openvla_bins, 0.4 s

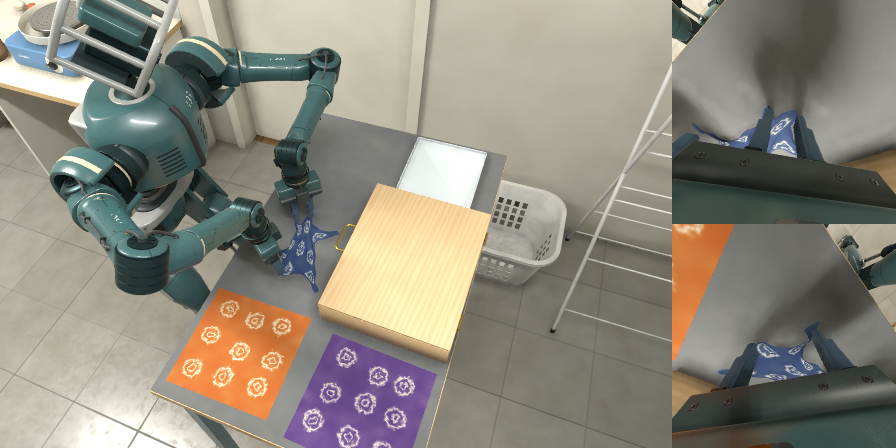R -161 87 1283, 16 54 83, -53 -66 53, 76. L -87 -26 1370, 10 70 71, 93 -32 18, 30. Base. Camera 1091, -5 -61 -79

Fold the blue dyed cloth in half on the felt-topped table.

128 130 131 128 128 128 176 128 129 130 128 128 128 69 128 128 128
